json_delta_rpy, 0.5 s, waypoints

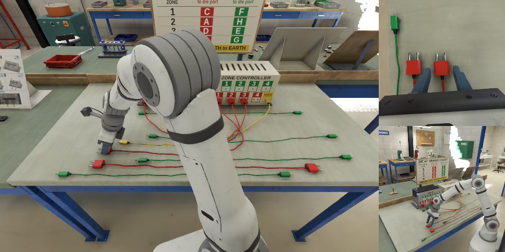R 523 300 32, 11 41 -91, 96 -28 -1, 46. Base. Camera 4 125 550, 70 -22 -68, -30 -95 0

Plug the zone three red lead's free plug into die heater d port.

{"arm": {"position": {"x": 0.9, "y": 3.5, "z": -15.7}, "rotation": {"roll": 0.1, "pitch": -0.2, "yaw": 0.1}}, "base": {"forward": 0.1, "left": 0.0, "turn_left": 0.0}}
